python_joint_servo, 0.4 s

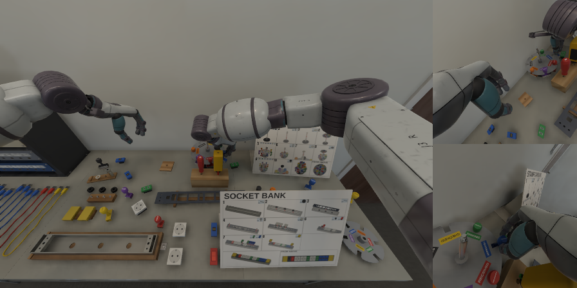R joints 113 18 -112 93 -114 98 -29, 738 -43 902, 8 2 -100, 31 -95 1, 10, tips 21 40 153, 34 79 155, 9 63 154. L joints 113 76 -90 118 76 -57 26, 660 337 1087, 1 0 -100, -93 36 -1, 36, tips 21 -30 153, 34 -86 155, 9 -86 154. Torso joints 487. Base. Head 0 42. Camera 194 0 1459, 74 0 -67, 0 -100 0
right.servo_j([1.965, 0.319, -1.954, 1.625, -1.987, 1.716, -0.503])
right.gripper.move(0.010)
right.move_thumb(0.021, 0.040, 0.153)
right.move_index(0.034, 0.079, 0.155)
right.move_middle(0.009, 0.063, 0.154)
left.servo_j([1.978, 1.328, -1.563, 2.064, 1.320, -0.996, 0.448])
left.gripper.move(0.036)
left.move_thumb(0.021, -0.030, 0.153)
left.move_index(0.034, -0.086, 0.155)
left.move_middle(0.009, -0.086, 0.154)
torso.move(0.487)
base.move(0.000, 0.000, 0.000)
head.move(0.000, 0.734)

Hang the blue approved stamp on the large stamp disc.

right.servo_j([1.955, 0.276, -1.943, 1.617, -1.980, 1.734, -0.470])
right.gripper.move(0.000)
right.move_thumb(0.023, 0.047, 0.151)
right.move_index(0.033, 0.072, 0.153)
right.move_middle(0.009, 0.064, 0.154)
left.servo_j([1.979, 1.329, -1.563, 2.065, 1.320, -0.995, 0.449])
left.move_thumb(0.021, -0.029, 0.153)
left.move_middle(0.009, -0.085, 0.155)
